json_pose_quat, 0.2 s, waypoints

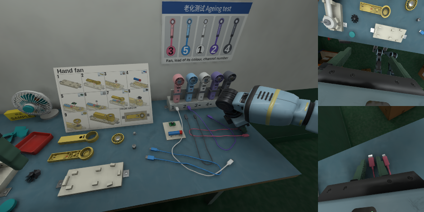R 570 -452 16, -7 -62 -78, -99 11 0, 30. L 356 300 236, 0 0 -100, 0 -100 0, 110. Base. Camera 222 -9 452, 79 -8 -61, -10 -99 0
{"right": {"position": [0.570, -0.452, 0.016], "rotation": [0.245, 0.628, -0.705, 0.221], "gripper": 0.030}, "left": {"position": [0.356, 0.300, 0.236], "rotation": [0.000, 1.000, 0.001, 0.000], "gripper": 0.110}, "base": [0.000, 0.000, 0.000]}

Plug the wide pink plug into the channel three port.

{"right": {"position": [0.571, -0.450, 0.014], "rotation": [0.245, 0.623, -0.710, 0.218], "gripper": 0.000}, "left": {"position": [0.357, 0.300, 0.235]}}
